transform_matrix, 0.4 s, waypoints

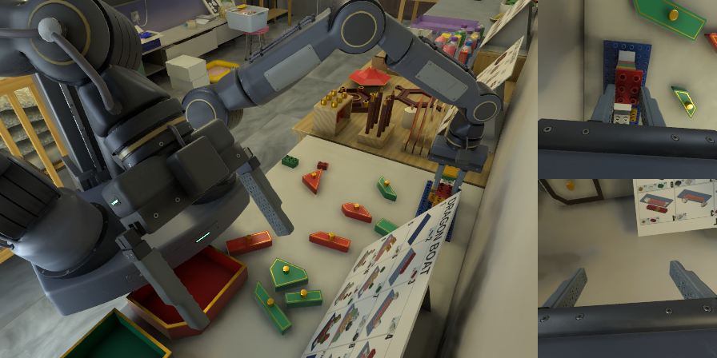R 494 -52 437, 63 12 -77, -19 98 0, 110. L 456 586 130, 0 0 -100, -95 -31 0, 31. Base. Camera 662 -159 692, -59 51 -63, 67 74 -3
right matrix: -0.756 -0.191 0.626 0.494 -0.149 0.982 0.120 -0.052 -0.637 -0.003 -0.771 0.437; gripper: 0.110
left matrix: 0.310 -0.951 0.000 0.456 -0.951 -0.310 -0.001 0.586 0.001 0.001 -1.000 0.130; gripper: 0.031
base: 0.000 0.000 0.000

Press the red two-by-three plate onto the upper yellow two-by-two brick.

right matrix: -0.757 -0.191 0.625 0.494 -0.149 0.982 0.120 -0.051 -0.637 -0.002 -0.771 0.437
left matrix: 0.311 -0.950 0.004 0.460 -0.950 -0.311 0.000 0.585 0.001 -0.004 -1.000 0.125; gripper: 0.000
